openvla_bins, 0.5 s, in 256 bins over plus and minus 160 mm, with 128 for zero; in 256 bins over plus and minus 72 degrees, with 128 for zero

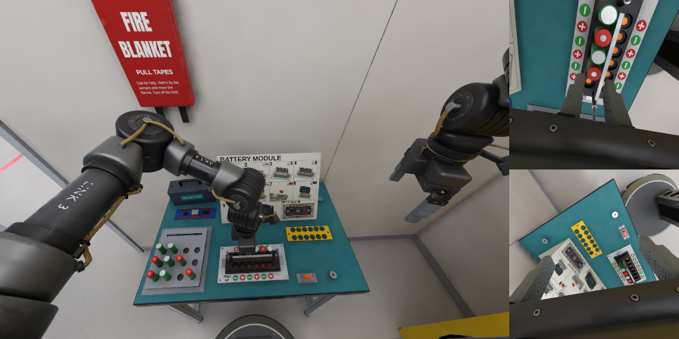R 344 59 415, 0 71 70, -25 68 -69, 110. L -23 256 604, 0 71 71, 5 70 -71, 25. Base. Head -2 45. Camera 709, 0 -71 -70

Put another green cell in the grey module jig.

128 128 128 128 128 128 255 49 125 115 128 128 128 73 128 128 128 128 128
